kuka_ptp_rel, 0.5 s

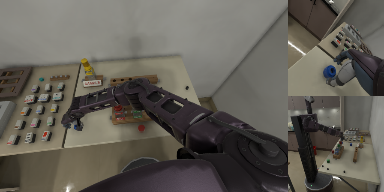R joints 63 -10 -104 59 69 -33 2, 433 241 39, 0 -1 -100, 26 97 0, 51, tips 13 7 105, 20 70 105, 5 71 105, -9 34 55, -18 33 50. Torso joints 770. Base. Head -19 58. Camera 117 -23 657, 51 -17 -84, -32 -95 0

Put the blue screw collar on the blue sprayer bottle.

PTP_REL {A1 -5.33, A2 -0.93, A3 5.65, A4 -5.22, A5 -0.87, A6 -1.30, A7 -8.38}
GRIP(33.6)
SET_thumb({thumb_x 0.1, thumb_y 4.2, thumb_z 0.0})
SET_index({index_x 0.0, index_y -5.8, index_z 0.1})
SET_middle({middle_x 0.0, middle_y -4.4, middle_z 0.1})
